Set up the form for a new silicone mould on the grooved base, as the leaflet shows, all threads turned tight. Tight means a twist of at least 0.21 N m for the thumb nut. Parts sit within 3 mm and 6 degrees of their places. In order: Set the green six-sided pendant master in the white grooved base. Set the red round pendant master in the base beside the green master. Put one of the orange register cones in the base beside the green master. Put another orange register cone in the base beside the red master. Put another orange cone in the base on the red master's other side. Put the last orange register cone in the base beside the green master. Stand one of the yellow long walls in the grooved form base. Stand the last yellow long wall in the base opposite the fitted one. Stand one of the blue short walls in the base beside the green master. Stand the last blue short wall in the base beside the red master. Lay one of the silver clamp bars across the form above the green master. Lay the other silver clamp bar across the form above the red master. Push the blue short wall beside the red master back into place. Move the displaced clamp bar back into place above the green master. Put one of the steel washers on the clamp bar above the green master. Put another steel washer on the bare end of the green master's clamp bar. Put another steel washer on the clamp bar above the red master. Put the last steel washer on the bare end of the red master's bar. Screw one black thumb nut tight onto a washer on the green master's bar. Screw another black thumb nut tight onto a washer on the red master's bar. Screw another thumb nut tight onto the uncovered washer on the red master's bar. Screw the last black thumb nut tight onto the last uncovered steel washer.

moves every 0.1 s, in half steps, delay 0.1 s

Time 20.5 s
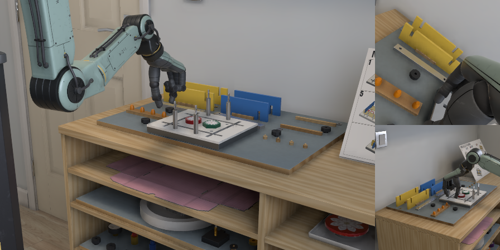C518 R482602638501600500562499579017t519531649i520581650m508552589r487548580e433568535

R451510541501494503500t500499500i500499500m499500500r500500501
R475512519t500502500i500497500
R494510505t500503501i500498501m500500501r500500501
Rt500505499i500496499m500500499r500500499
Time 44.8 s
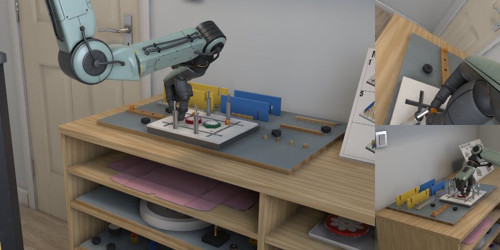C518 R496606613500600501445499583001t519541648i522568650m508554576r486552567e447553540

hold
hold
R500504500
R499508502
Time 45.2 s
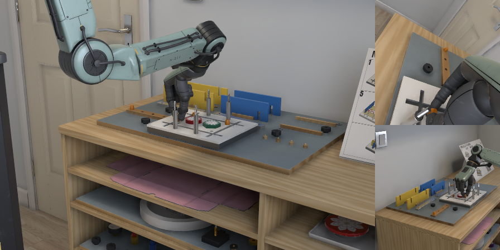C518 R496606613500600500445500584001t519541648i522568650m508554576r486552567e447553540

R499508502
R500508500
R500508500
R498508499
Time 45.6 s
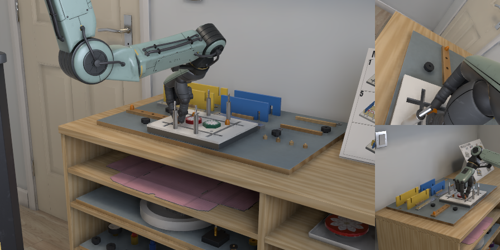C518 R496609613500600500445500584001t519541648i522568650m508554576r486552567e447553540

hold
R500502500
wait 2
Rt501507498i501493498
Rt500502499i500498499
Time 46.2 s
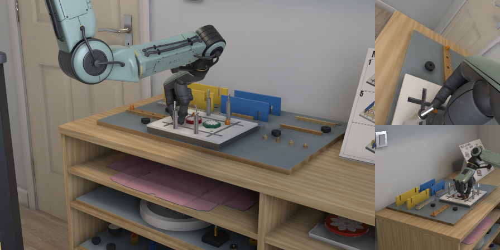C518 R496609613500600500445500584001t519541648i522568650m508554576r486552567e447553540

Rt500499500i500501500
hold
Rt500499500
Rt500498500i500501500
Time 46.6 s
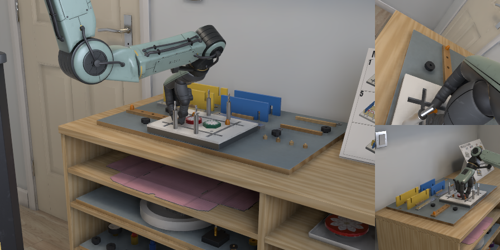C518 R496609613500600500445500584003t519540648i522570650m508554576r486552567e447553540

Rt500496500i499503500
Rt500493500i499508499m500499503r500498503
Rt500492501i499507500m500500505r501497507
Rt500493501m500499509r501497508
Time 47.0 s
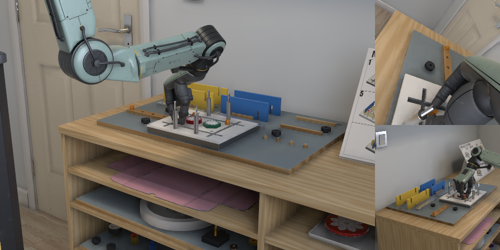C518 R496609613500600500445500584009t519536648i521574649m508553577r486551569e447553540

R500498500i499504501m500499508r500498508
R500486500m500501505
R497472503500502500500t500502500m500500503r500500504
R483460520500516500500t500504500i500499500m500500503
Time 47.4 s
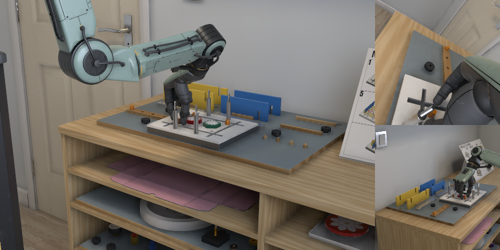C518 R496607613500600500445500584017t519530649i520579650m508553586r486548578e447553540

R465458537500530500500m499499504
R452470554500542500500
R442484564500552500500
R442492564502552501500
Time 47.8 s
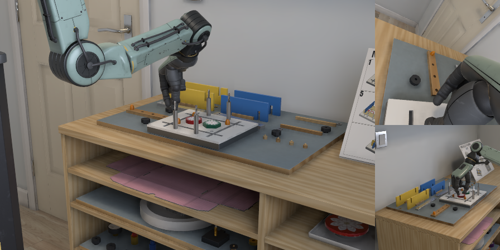C518 R488599623500600499469501595012t519534649i521578650m508552590r487549580e439555537

R445498560502548501500
R449502555502546501500
R452504554501544498500
R453504554501544498500
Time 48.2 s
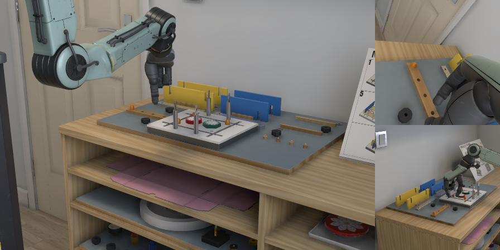C518 R476599636500600499506501600012t519534649i521578650m508552590r487549580e434555534

R454506553502542501500
R452508552502542501500
R452508552503542499500
R455510551503540499500
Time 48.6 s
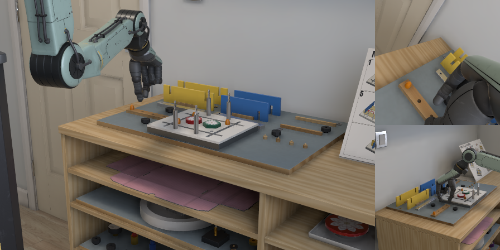C518 R466600648500600499538501593012t519534649i521578650m508552590r487549580e433555538

R460514546500536500500
R468516536500530500500
R484514518502516501500
R497510503
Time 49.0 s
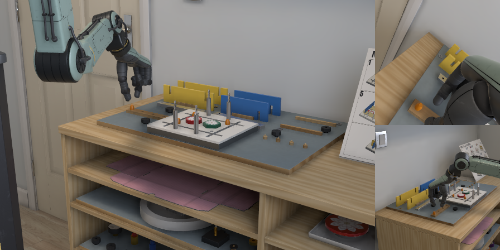C518 R458604657500600499559500580012t519534649i521578650m508552590r487549580e432554545

R501504498
hold
hold
R499504504
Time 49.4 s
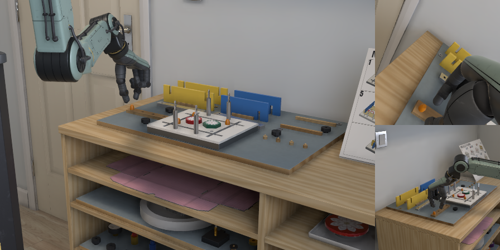C518 R458605657500600500560500580012t519534649i521578650m508552590r487549580e432554545

R498516518
R499528529
R502532521
R501528509
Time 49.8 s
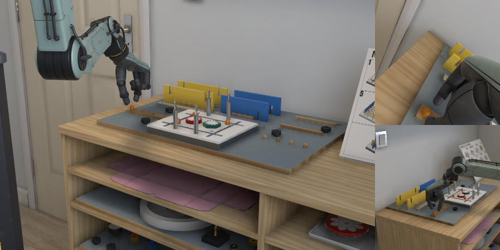C518 R458609661500600500560500580012t519534649i521578650m508552590r487549580e432553549

R500518500
R499510497
hold
hold
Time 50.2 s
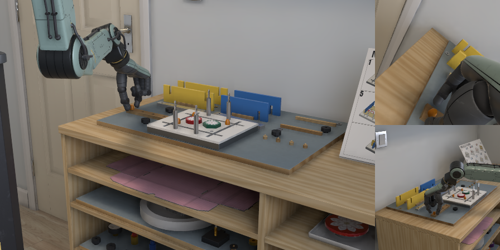C518 R458613661500600500560500580012t519534649i521578650m508552590r487549580e432553549

hold
Rt500503500i500497500
Rt500505500i500495500
hold
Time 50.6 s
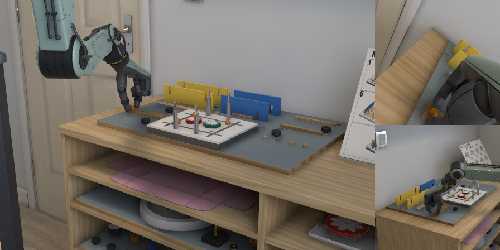C518 R458613661500600500560500580010t519536649i521577650m508552590r487549580e432553549

Rt500505500i501495500
Rt500505500i501495500
Rt500505500i501495500
Rt500499500i500495500
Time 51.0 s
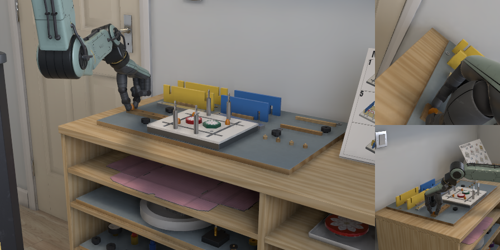C518 R458613661500600500560500580002t519540649i522571650m507552590r487549580e432553549

Rt500504499i500497499m500500499
Rt501508497i501493497m501500497r500500498
Rt502513496i502491496m501500496r500500496
R500496500m500500496
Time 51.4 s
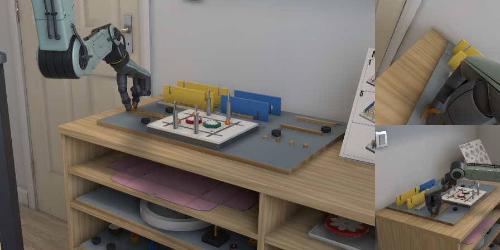C518 R458613661500600500560500580000t519541649i522569650m508552588r487549579e432553549

R500488500t501511497m500500496r500500496
R506482495500502500500m500500496r500500497
R512480487500506500500m500500496r500500497
R525478472500514500500m500500496r500501497
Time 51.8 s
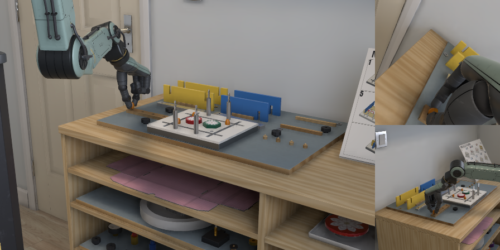C518 R458610661500600500561500579000t519542648i522569650m508552583r487549574e432554548

R544476453498526499500
R562476436498534499500t502510497m500500496r500501497
R572476424500540500500
R576478419500544500500m500501497r500501497
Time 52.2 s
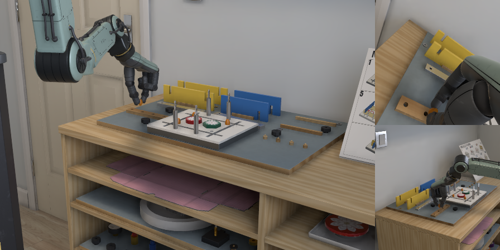C518 R469604649500600500576500565000t519542648i522569650m508553578r487550570e432555540

R578482420498544499500
R578484418498544499500
R578486418498544499500m500501499r500501499
R580488418498544499500
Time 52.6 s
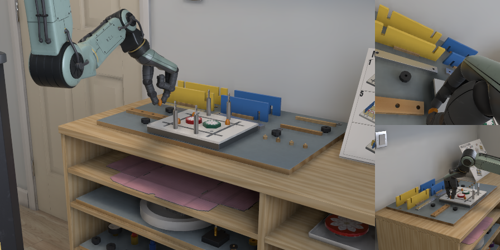C518 R486600630499600501593501536000t519542648i522569650m508554576r487551568e432556534

R580490418497544497500
R579494416497544497500
R579496416498544499500
R578504420498544499500
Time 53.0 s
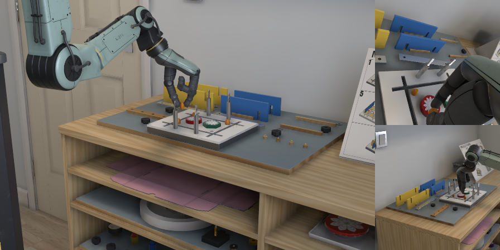C518 R504598612499600501600501503001t519542648i522569650m508554576r487552568e432556532

R575512423498542499500
R562522436497534497500
R541534456497524497500
R522532478498514499500
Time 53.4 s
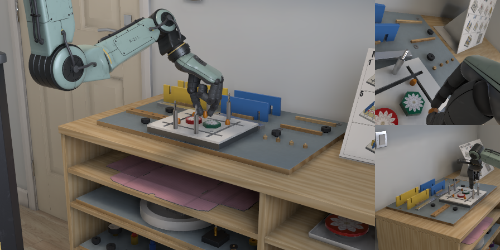C518 R518602596499600500597501475001t519542648i522569650m508554576r487552568e434556533

R509520492
R503510499
R500504500
hold
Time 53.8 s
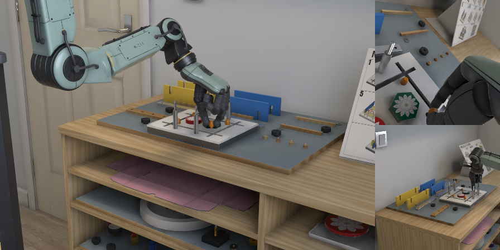C518 R520606594499600500596501471001t519542648i522569650m508554576r487552568e434555533

hold
R500504500
R502510501t503511497
R502512501
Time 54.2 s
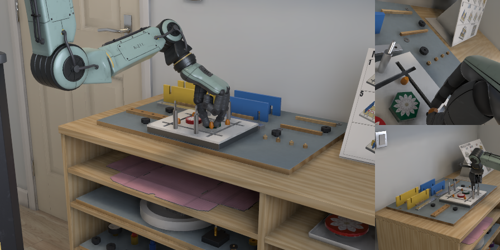C518 R520607594500600500596500471001t519542649i522569650m508554576r487552568e434555533

R502510501
R500508500
R500506500
hold
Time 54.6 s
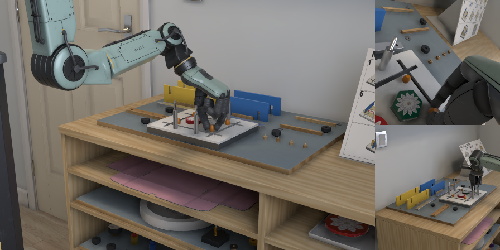C518 R520609594500600500596500471001t520542649i522569650m508554576r487552568e434555533

hold
Rt502508498i501493498
Rt500503499i500498499
Rt500499500i500501500
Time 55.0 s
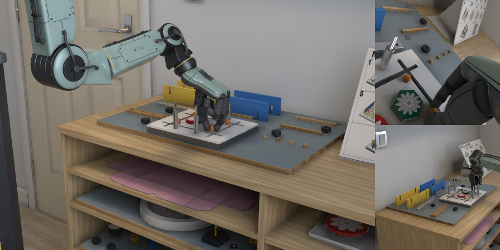C518 R520609595500600500596500471001t520542649i522570650m508554576r487552568e434555534

hold
Rt500499500
Rt500499500i500501500
Rt500497500i499503500
Rt500494500i499506500m500498503r500499503
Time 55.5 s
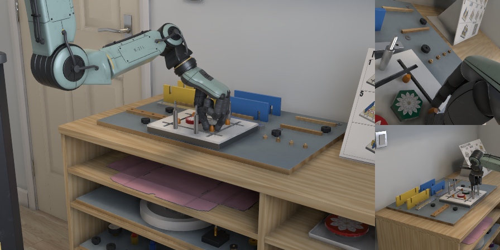C518 R520609595500600500596500471003t520540649i522571650m508554576r487552568e434555534

Rt500494500i499505500m500499504r500497507
Rt500494500m500499509r500497508
R500498500m500501506r500498508
R500486500m500500504r500500505
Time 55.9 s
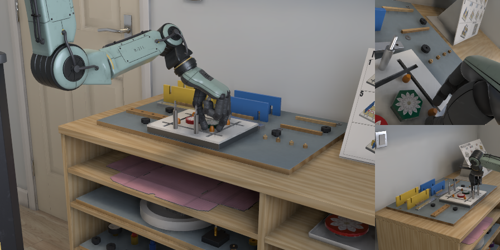C518 R520609594499600500596500471012t519534648i521577650m508553582r487548575e434555534

R497470503500498500500t500501500m500500503r500500503
R488452517498490499500t500502500m500500503r500500502
R477442539496480499500t500503500
R466448569495468496500m500500503
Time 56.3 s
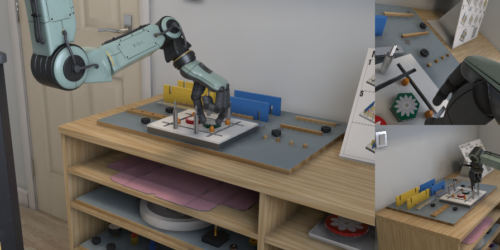C518 R518601597500600499597500477012t519534648i521577650m508553586r487548579e435555534

R456462593493456496500
R454476605492452498500
R461486611494452498500m500500501
R466492613495454496500
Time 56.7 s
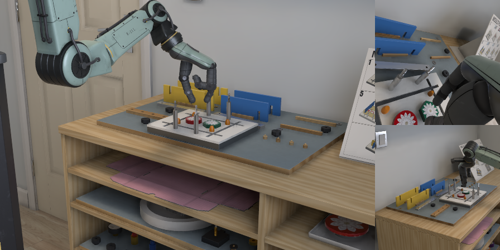C518 R509593618504600494599496509010t519536648i521577650m508553589r487548580e437555542

R472494615495456496500
R478496617497456495500
R482500616499458496500
R486504617499460496500
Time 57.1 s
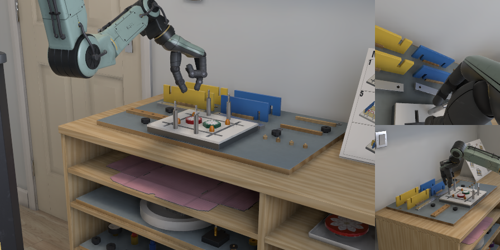C518 R504592644511599492590494542010t519536649i521577650m508553589r487548580e441551555

R490504618499462496500
R495506614499464496500
R498510606501466496500
R499516584501474496500
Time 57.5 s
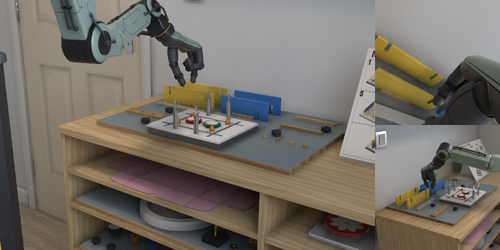C518 R503593669517598493575492566010t519536649i521577650m508553589r487548580e445545571

R501518557503482497500
R504516528
R504512508
R503506499502500501500
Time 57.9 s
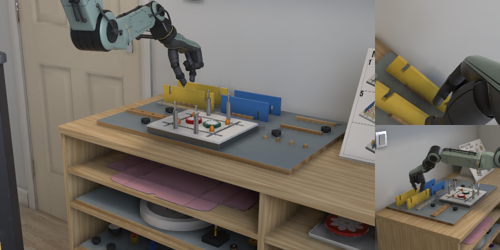C518 R503596680519598495567491574010t519536649i521577650m508553589r487548580e447542576

hold
hold
hold
R501510503
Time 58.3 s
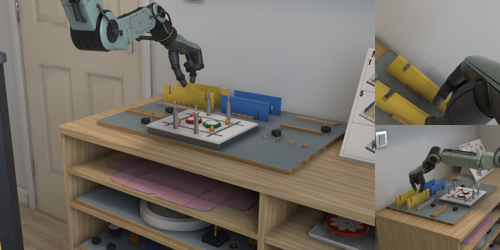C518 R503597680519598496567490574010t519536649i521577650m508553589r487548580e447542576

R501520503
R501524503
R502524501
R500522500
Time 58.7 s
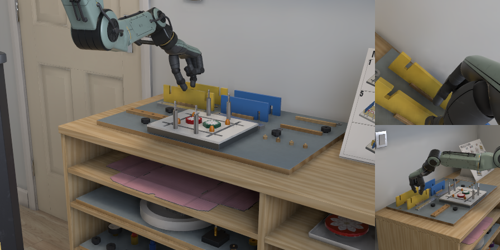C518 R503602681519598496567491574010t519536649i521577650m508553589r487548580e447542577

R500518500
R500512500
R500508500
R500504500
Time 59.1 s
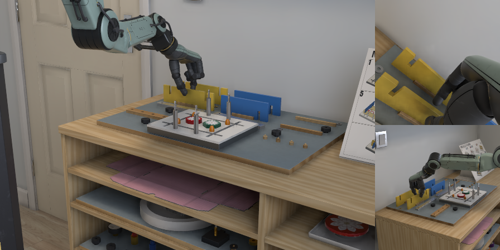C518 R503605681519598496567490574010t519536649i521577650m508553589r487548580e447541577

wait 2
Rt500503500i500497500
Rt500504500i500495500
Rt500504500
Rt500504500i500495500
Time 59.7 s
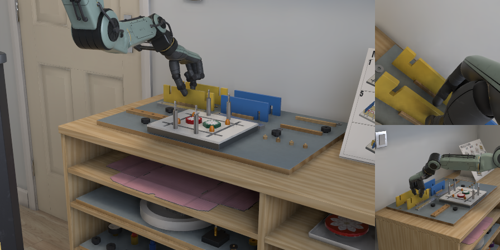C518 R503605681519598496567490574006t520539649i521574650m508553589r487548580e447541577

Rt500504500i501495500
Rt500504500i501495500
Rt500504500i501495500
Rt500504500i501495500
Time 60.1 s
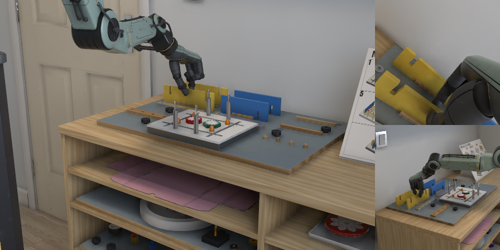C518 R503605681519598496567490574000t520543649i522568650m508553589r487548580e447541577

Rt500501499i500498499
Rt501506498i501494498m500500499r500500498
Rt501511496i501490496m500500496r500500496
Rt501513496i502488496
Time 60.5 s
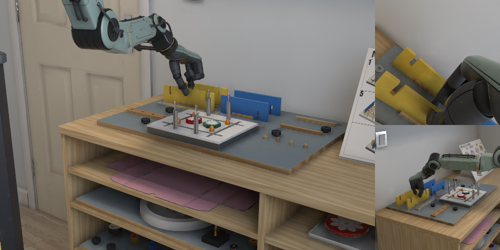C518 R503605681519598496567490574000t520543648i522567650m508553589r487548579e447541577

R500492500m500500496r500500496
R500480500i502488496m500500496r500500497
R499468497m500500496r500500497
R498458493m500500496r500501497
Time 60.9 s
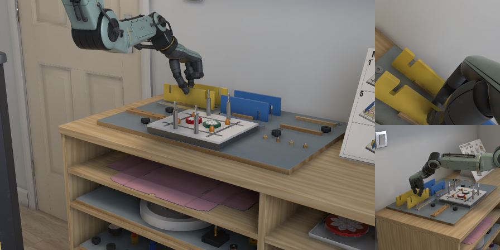C518 R503603681519598496567490574000t520544648i522566650m508553584r487548574e447542577

R501448477
R502438453m500500496r500501497
R505436432
R506438416m500500497r500501497
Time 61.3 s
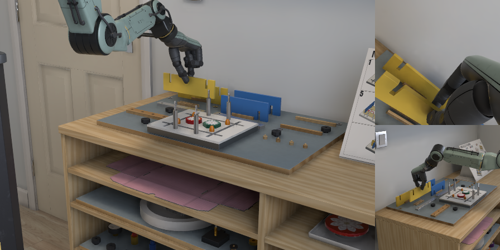C518 R503590673519598496567490574000t520544648i522566650m508553579r487549571e445546568

R511444405m500501498
R517452399
R525460395m500501499r500502499
R534470393
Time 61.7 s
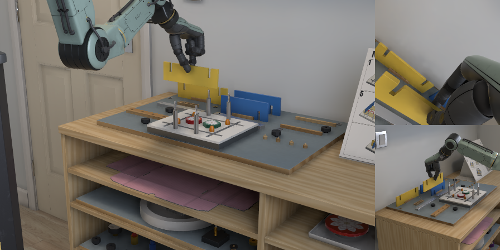C518 R506578652519598497566490574000t520544648i522566650m508554576r487550568e442552553

R544486394
R554510402
R558538417
R550568442
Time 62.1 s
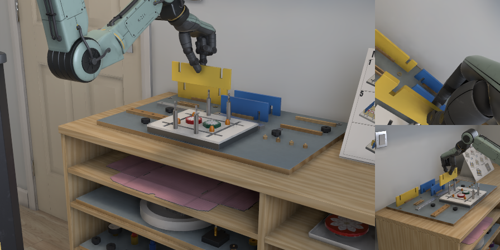C518 R516578630519598497566490574000t519544648i522566650m508554576r487552567e440554541

R536582465
R517574485
R506554495
R501532498
